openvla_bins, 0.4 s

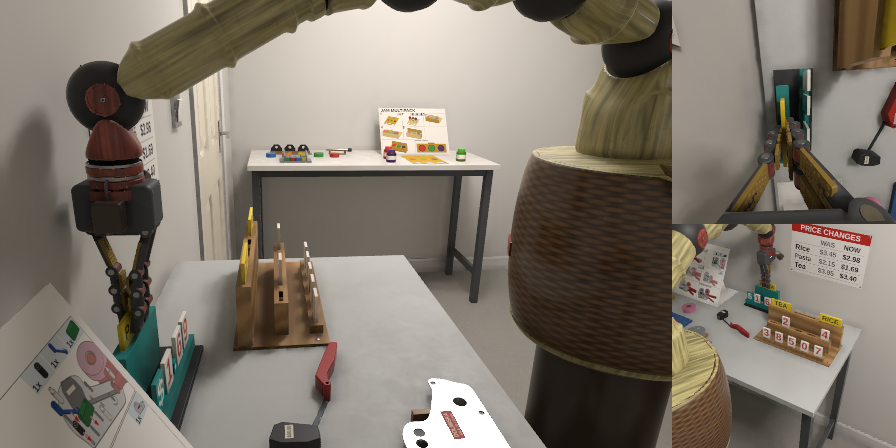R -272 119 624, -3 95 30, 99 -1 11, 5. Base. Camera 430, 2 -95 -30

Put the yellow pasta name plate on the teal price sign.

127 129 128 129 128 128 38 128 128 128
